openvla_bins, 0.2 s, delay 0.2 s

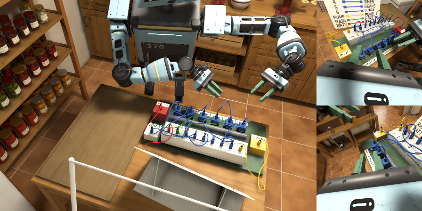R 285 -58 1213, 75 66 -1, -55 61 -57, 24. L 441 -45 1134, -73 68 10, -51 -63 59, 45. Base. Camera 1023, 1 -68 -73

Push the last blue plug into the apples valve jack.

101 108 119 127 128 129 105 133 131 158 126 123 127 103 128 128 128
